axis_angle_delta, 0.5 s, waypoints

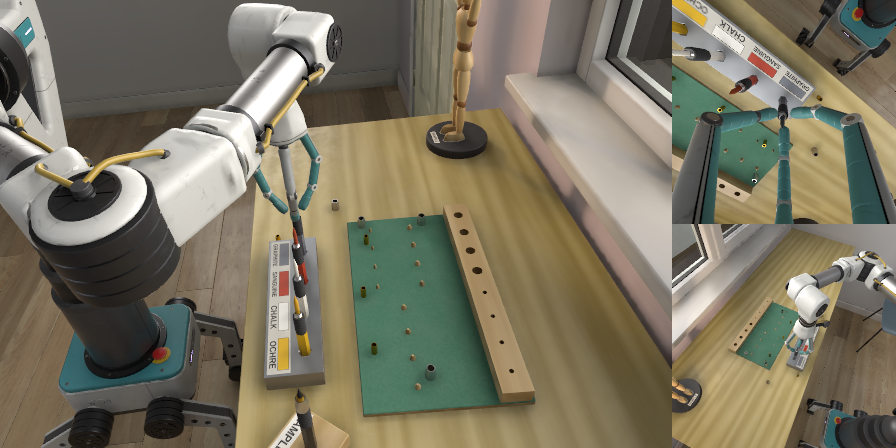R 468 -162 873, 0 0 -100, -6 100 0, 21, tips 0 -16 199, 15 9 199, -15 9 199. Base. Camera 499 -843 1411, 4 76 -65, 99 -12 -8

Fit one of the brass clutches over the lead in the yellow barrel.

position: 0.1 -0.1 2.5; gripper: 2.6; thumb: 0.0 -0.3 0.0; index: 0.3 0.1 0.0; middle: -0.2 0.1 0.0
base: 0.0 0.0 0.0
